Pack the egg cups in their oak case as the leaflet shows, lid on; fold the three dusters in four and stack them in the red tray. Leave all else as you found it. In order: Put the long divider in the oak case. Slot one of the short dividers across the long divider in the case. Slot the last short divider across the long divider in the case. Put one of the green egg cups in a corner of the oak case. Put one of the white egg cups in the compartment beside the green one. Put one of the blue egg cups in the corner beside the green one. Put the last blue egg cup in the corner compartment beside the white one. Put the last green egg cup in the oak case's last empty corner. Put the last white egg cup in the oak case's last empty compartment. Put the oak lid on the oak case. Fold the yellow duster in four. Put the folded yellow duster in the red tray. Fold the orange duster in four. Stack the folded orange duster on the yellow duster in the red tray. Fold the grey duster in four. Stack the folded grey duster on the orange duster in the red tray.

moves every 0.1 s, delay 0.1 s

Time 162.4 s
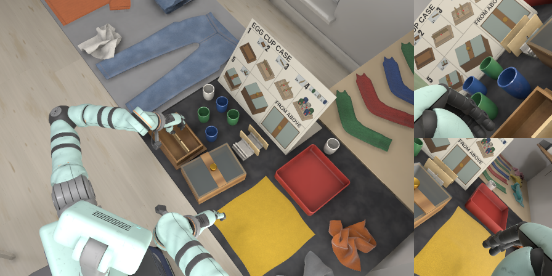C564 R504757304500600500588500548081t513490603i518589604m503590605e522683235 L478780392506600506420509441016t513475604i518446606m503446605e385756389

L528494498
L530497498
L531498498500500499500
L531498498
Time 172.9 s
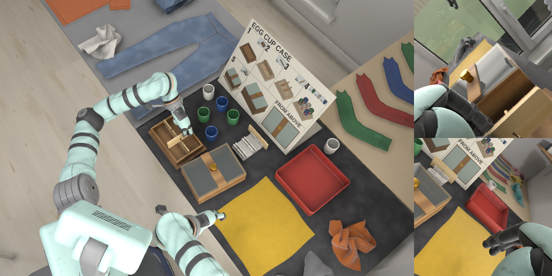C564 R504757304500600500588500548081t513490603i518589604m503590605e522683235 L484783390505600492435509575000t513467604i518456605m503455605e404765391

L500503499
L499504499
L499504499
L500503499
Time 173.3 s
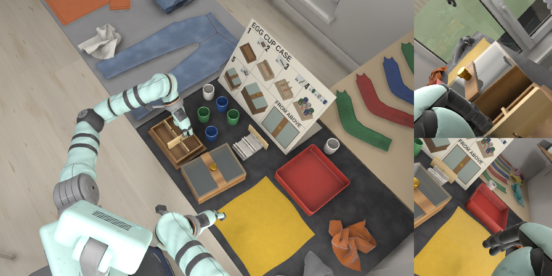C564 R504757304500600500588500548081t513490603i518589604m503590605e522683235 L484785390505600492435509575000t513467604i518456605m503455605e404766391

L500503499
L499502499
L499501498
L499501498
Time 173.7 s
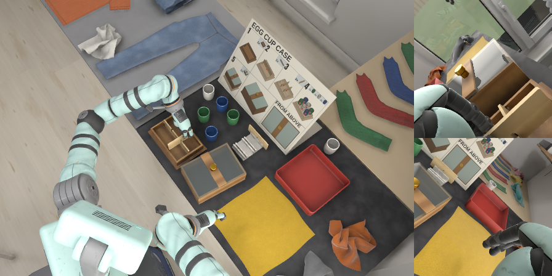C564 R504757304500600500588500548081t513490603i518589604m503590605e522683235 L484787390505600492435509576000t513467604i518456605m503455605e404767390

L500502499
L500503499
L500503500i498518490
L500498500
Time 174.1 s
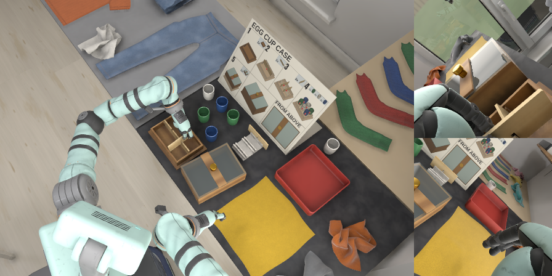C564 R504757303500600500588500548081t513490603i518589604m503590605e522683235 L484788390505600492435509576000t514467604i518456605m503455605e403768390

hold
hold
hold
L499497498
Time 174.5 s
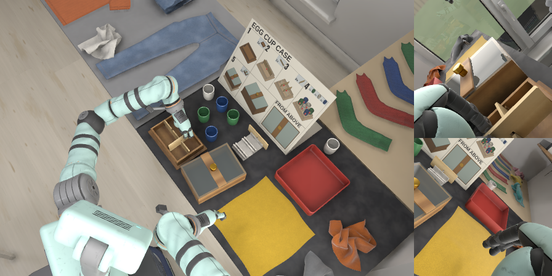C564 R505757304500600500588500548081t513490603i518589604m503590605e522683235 L484788390505600492435509576000t513467604i517456605m503455605e404768390

hold
hold
L500499499
L500500499
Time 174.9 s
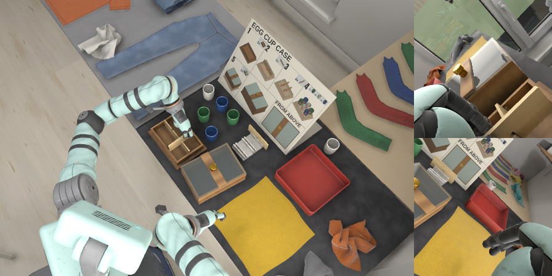C564 R504757304500600500588500548081t513490603i518589604m503590605e522683235 L484788390505600492435509576000t513467604i517456605m503455605e404768390

hold
L499500499
hold
L499500499
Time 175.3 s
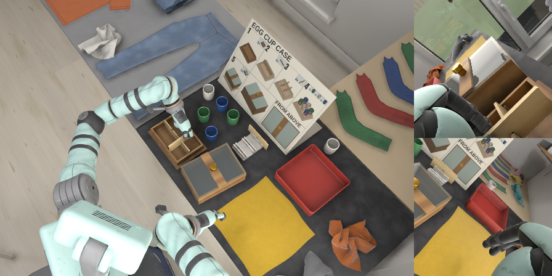C564 R504757304500600500588500548081t513490603i518589604m503590605e522683235 L484789390505600492435509575000t513467604i517456605m503455605e404768390

hold
L500500498
L500501498
L499501499
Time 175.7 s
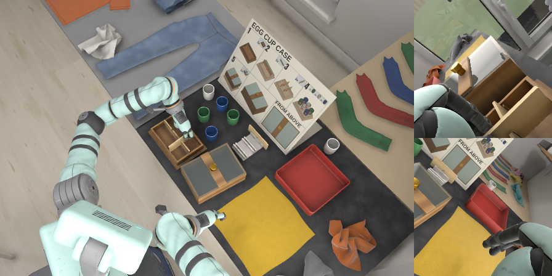C564 R504757304500600500588500548081t513490603i518589604m503590605e522683235 L484789390505600492435509575000t513467604i517456605m503455605e403769390

L499502499
L500503499
L500503499
L499502498
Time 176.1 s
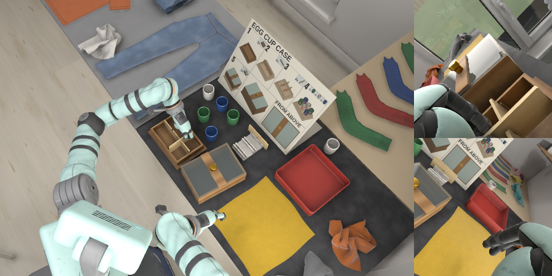C564 R504757304500600500588500548081t513490603i518589604m503590605e522683235 L484791390505600492435509576000t513467604i517456605m503455605e403770389

L499502498
L499503499t503475488
L500502499
L500501499
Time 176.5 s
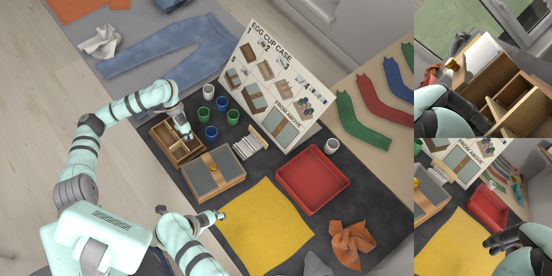C564 R504757304500600500588500548081t513490603i518589604m503590605e522683235 L484793390505600492435509575000t513467604i517456605m503455605e403771389

L499501499
L499501499
L500500499
L500501499
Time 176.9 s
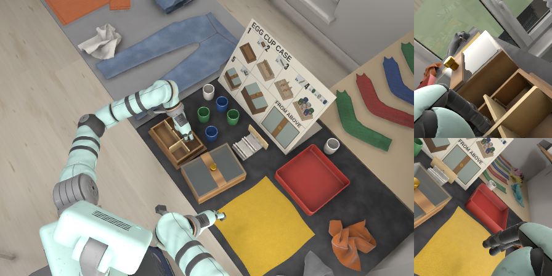C564 R504757304500600500588500548081t513490603i518589604m503590605e522683235 L484794390505600492435509575000t512466604i517456605m503455605e403772389

hold
hold
L499499499
hold
L500499499
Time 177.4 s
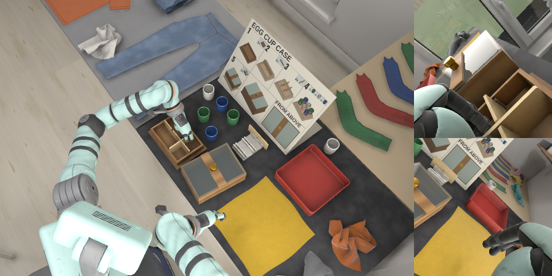C564 R504757304500600500588500548081t513490603i518589604m503590605e522683235 L484794390505600492435509576000t512466604i517456605m503455605e403772389

hold
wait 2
Lt502487495i500510496m500504498
L499499499t500501500i500501500m500501500
Li500499500m500499500
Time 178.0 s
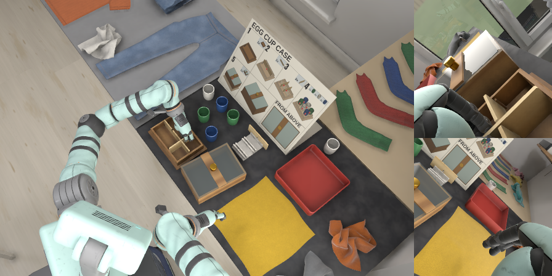C564 R504757304500600500588500548081t513490603i518589604m503590605e522683235 L484794390505600492435509575000t512467604i517456605m503455605e403772389

Lt500501500i499499500m500498500
Lt500501500i499498500m500497500
Lt500502500i500497500m500497500
Lt500507500i500491499m500493500
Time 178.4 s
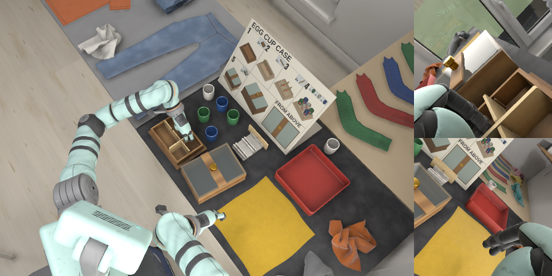C564 R504757304500600500588500548081t513490603i518589604m503590605e522683235 L484794390505600492435509575003t512469605i517454606m503453605e403772389

Li501492500
Li501495500
Lt501502500
hold
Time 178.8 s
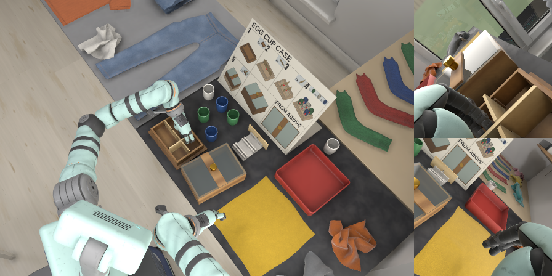C564 R504757304500600500588500548081t513490603i518589604m503590605e522683235 L484794390505600492435509575016t512475605i517446605m503446605e403772389

hold
hold
L500490499
L500482499
L499475498
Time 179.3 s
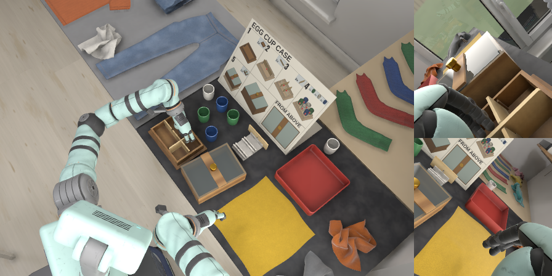C564 R504757304500600500588500548081t513490603i518589604m503590605e522683235 L484792390505600492435509576017t513476605i518446605m503446605e403771389

L500471498500499501500
L504473499500498501500
L508479500500495500500
L513485501500490500500
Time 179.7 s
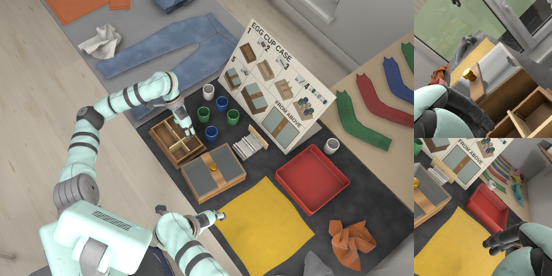C564 R504757304500600500588500548081t513490603i518589604m503590605e522683235 L485781390504600492433509574017t513476605i518446605m503446605e404763392

L518489501500486500500
L521494501500484499500
L522497501501484499500
L523498501501484500500
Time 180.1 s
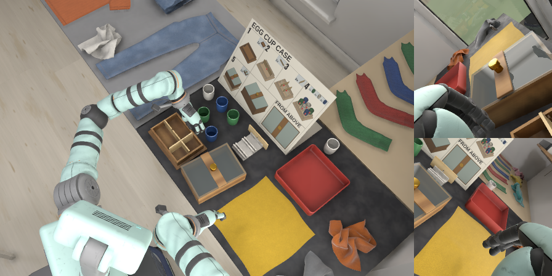C564 R504757304500600500588500548081t513490603i518589604m503590605e522683235 L494778391506600493419509558017t513476605i518446605m503446605e408762392

L523498501500483500500e516506499
L523498501500483499500
L523498501501483499500
L523498501501483499500
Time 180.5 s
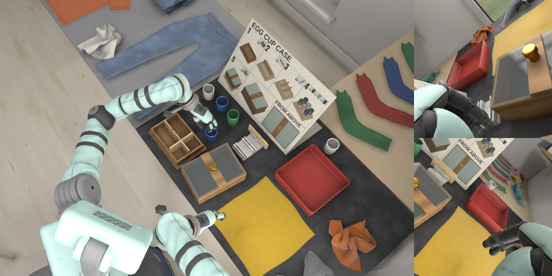C564 R504757304500600500588500548081t513490603i518589604m503590605e522683235 L504778393507600495407508536017t513476605i518446605m503446605e414763392

L523498501501484499500
L523498501501484500500
L523498501501483500500
L523498501501483499500
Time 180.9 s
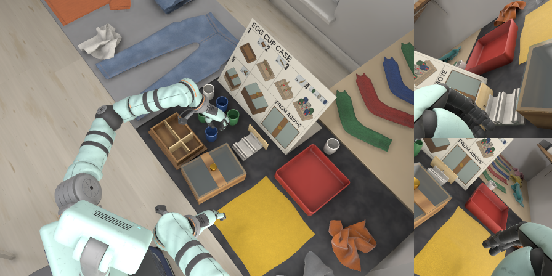C564 R504757304500600500588500548081t513490603i518589604m503590605e522683235 L515777394507600497401507512017t513476605i518446605m503446605e420762392

L523499501501483499500
L523499501500483500500
L523498501500484500500
L524498501501484500500
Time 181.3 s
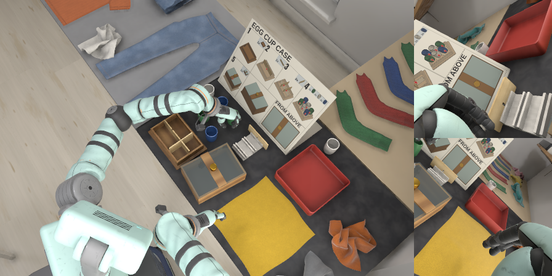C564 R504757304500600500588500548081t513490603i518589604m503590605e522683235 L525777395507600499401507487017t513476605i518446605m503446605e429761391

L523498501501483500500
L523498501501483499500
L523499501501484499500
L524500501501484500500
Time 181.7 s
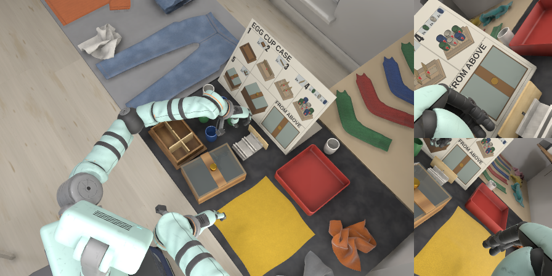C564 R504757304500600500588500548081t513490603i518589604m503590605e522683235 L537777397507600502409507460017t513476605i518446605m503446605e442760388

L525501501501483500500
L522505500501485500500
L517509499501488500500
L512516499501493500500
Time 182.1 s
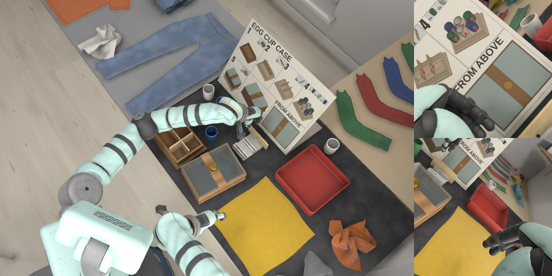C564 R504757304500600500588500548081t513490603i518589604m503590605e522683235 L546779398506600503418507442017t513476605i518446605m503446605e452759384

L508521499
L505519499
L503514499
L501507499
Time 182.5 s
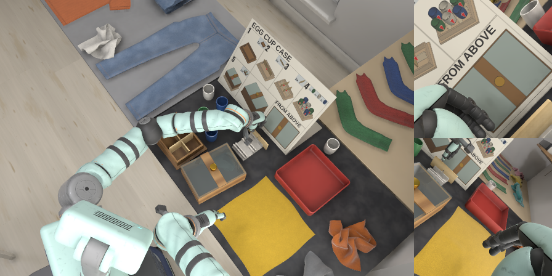C564 R504757304500600500588500548081t513490603i518589604m503590605e522683235 L550788398506600504421507439017t513476605i518446605m503446605e455762380

hold
hold
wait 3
L499501498
L499503498
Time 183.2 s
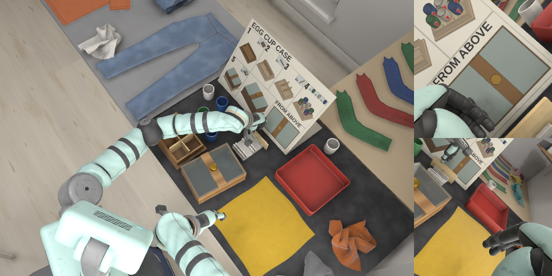C564 R504757304500600500588500548081t513490603i518589604m503590605e522683235 L550789398506600504421507439017t513476605i518446605m503446605e455763380

L499503499
L499503499
L499504498
L499504498
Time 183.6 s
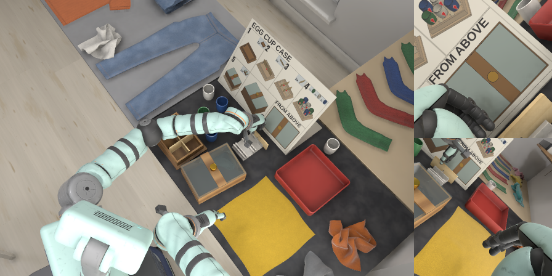C564 R504757304500600500588500548081t513490603i518589604m503590605e522683235 L550791398506600504421507439017t513476605i518446605m503446605e455764380

L499504499
L499504499501499499500
L499503499
L499500499500500500500
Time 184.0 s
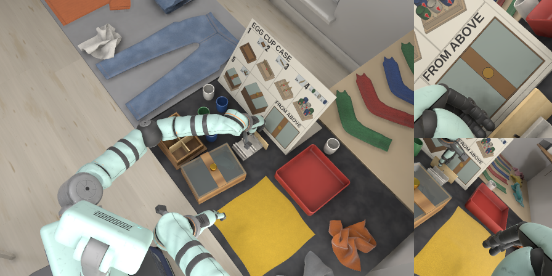C564 R504757304500600500588500548081t513490603i518589604m503590605e522683235 L550794398506600505421508439017t513476605i518446605m503446605e455765380

hold
hold
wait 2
Lt500495500i500504500m501504500
Lt500494500i500505500m501505500
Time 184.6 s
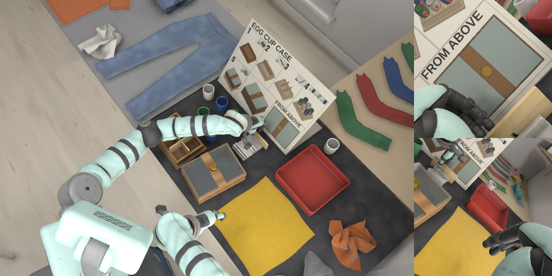C564 R504757304500600500588500548081t513490603i518589604m503590605e522683235 L550795398506600505421508439017t513476605i518446605m503446605e455766379

Li500505500m500505500
Lt500495500i500505500m500505500
Lt500495500i500505500m500505500
Lt500495500i500506500m500505500
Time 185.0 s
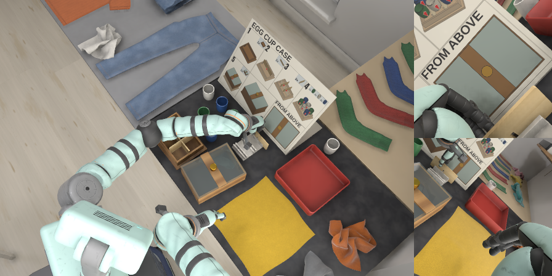C564 R504757304500600500588500548081t513490603i518589604m503590605e522683235 L550795398506600505421508439004t513469605i518452606m503452605e455766379

Li500505500m500505500
Lt500492497i499505498m500502499
L499499499t502482492i499511495m500504497
Lt503473486i498516491m501507495
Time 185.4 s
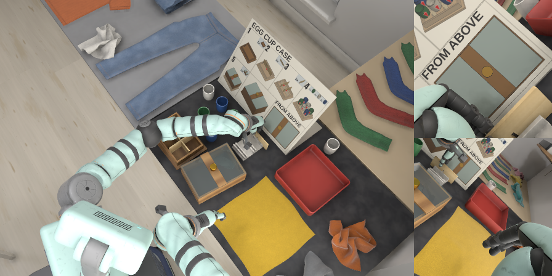C564 R504757304500600500588500548081t513490603i518589604m503590605e522683235 L550795398506600505421508439000t513468605i518455606m503455606e455765379

Lm501508495
Lt503474487i497518491m501510495
Li497518491
hold
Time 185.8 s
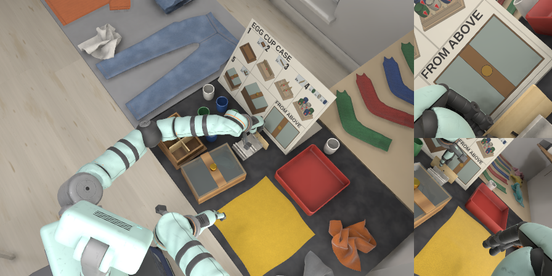C564 R504757304500600500588500548081t513490603i518589604m503590605e522683235 L550795398506600505421508439000t513466604i519455605m505455605e454766379

hold
L499494498
L499490498
L499489499
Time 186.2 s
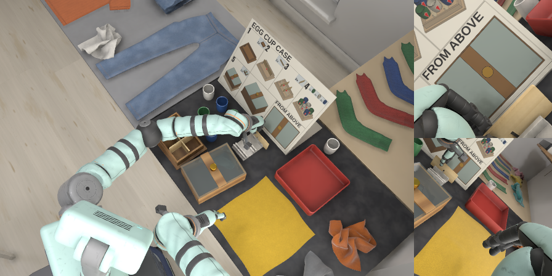C564 R504757304500600500588500548081t513490603i518589604m503590605e522683235 L550793398506600505421508439000t513466604i517455605m506455605e455765380

L499489499
L499489499
L499488499
L500485498
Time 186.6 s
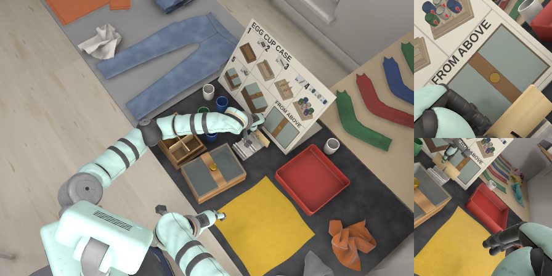C564 R504757304500600500588500548081t513490603i518589604m503590605e522683235 L549789398506600505421508439000t513466604i517455605m505455605e455763380

L500481498
L498476499
L495473499500501500500
L489477499500506500500
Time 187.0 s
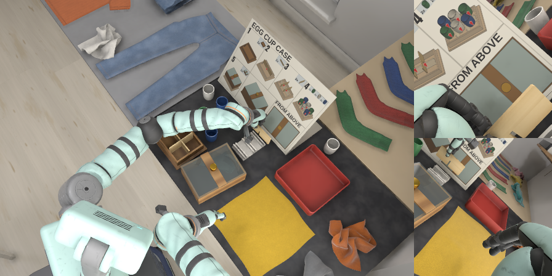C564 R504757304500600500588500548081t513490603i518589604m503590605e522683235 L549781398506600505421508439000t513466604i517455605m505455605e456761380

L483484500500511500500
L477491501500514500500
L473495501500516500500
L472497500500517500500
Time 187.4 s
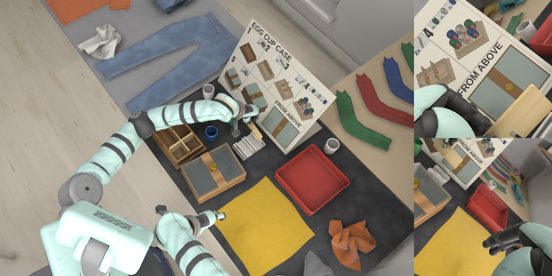C564 R504757304500600500588500548081t513490603i518589604m503590605e522683235 L541776398507600504412508454000t513466604i517455605m506455605e449759385

L472498500500517500500
L472498501499517501500
L472498501499517501500
L472498500500517500500
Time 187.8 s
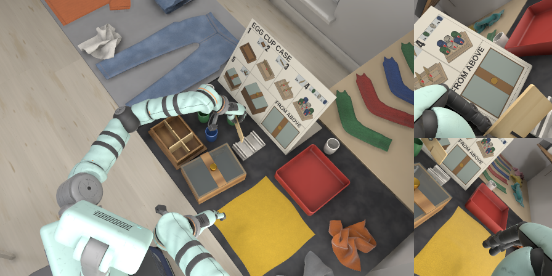C564 R504757304500600500588500548081t513490603i518589604m503590605e522683235 L528775399508600502402508481000t513466604i517455605m505455605e433760391

L472498501500517500500
L472498501499516501500
L472498500499516501500
L472498500500517500500t504475488
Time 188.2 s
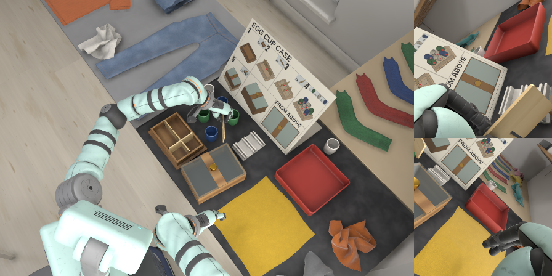C564 R504757304500600500588500548081t513490603i518589604m503590605e522683235 L516775399508600500400508505000t513466604i517455605m505455605e422760393

L472498501500517500500
L472498501500517501500
L472498500499517501500
L472498501499517501500
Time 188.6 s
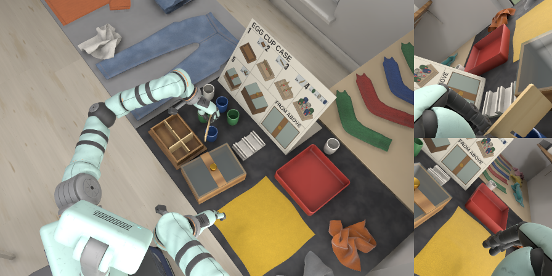C564 R504757304500600500588500548081t513490603i518589604m503590605e522683235 L505775400508600498404508528000t514466604i517455605m505455605e415760393

L472498501500517500500
L472498500500517500500
L472499500500517501500
L472499501500516501500
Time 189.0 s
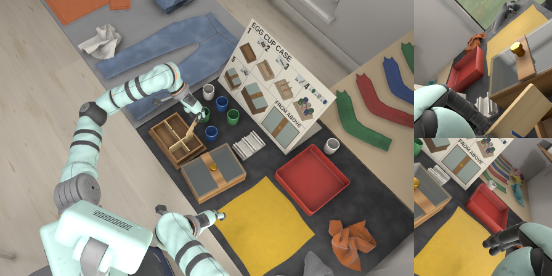C564 R504757304500600500588500548081t513490603i518589604m503590605e522683235 L493774400508600496414509551000t514466604i517455605m505455605e408759393

L472499501499516501500
L471499501500517501500
L472500500500517501500
L478506500500513501500
